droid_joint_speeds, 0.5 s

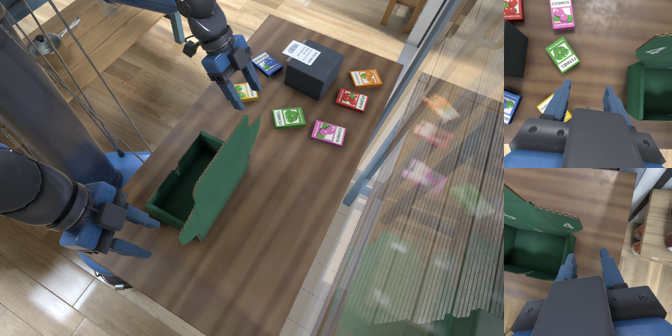R joints 0 -12 115 12 -73 -20, 470 -171 132, 50 20 -84, 34 -94 -2, 41. L joints -1 -14 114 1 -70 -8, 456 209 109, 50 -2 -87, -13 -99 -6, 56. Torso joints 832. Base. Camera 692 -230 668, -21 43 -88, 88 48 3

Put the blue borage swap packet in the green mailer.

[0.40, 0.49, -0.48, 0.72, -0.60, -1.46, 0.51, 0.83, 0.39, -0.27, 0.13, -0.84, -1.10, 0.22, 0.000, 0.000, 0.000, 0.000]
